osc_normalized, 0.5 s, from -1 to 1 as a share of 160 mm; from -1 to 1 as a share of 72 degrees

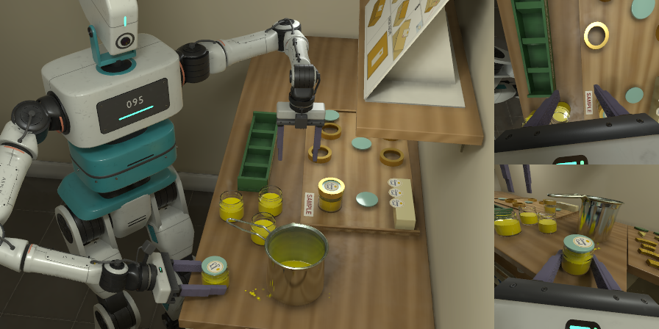R 511 -18 21, 32 88 -34, 94 -34 0, 67. L 341 387 114, -1 -2 -100, 62 78 -2, 86. Base. Camera 1497 -656 1290, -63 47 -61, 61 80 -1

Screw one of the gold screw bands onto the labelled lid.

[0.000, 0.000, 0.000, 0.000, 0.000, 0.000, 0.16, -0.246, 0.635, -0.163, 0.008, -0.012, 0.129, -0.35, 0.000, 0.000, 0.000]
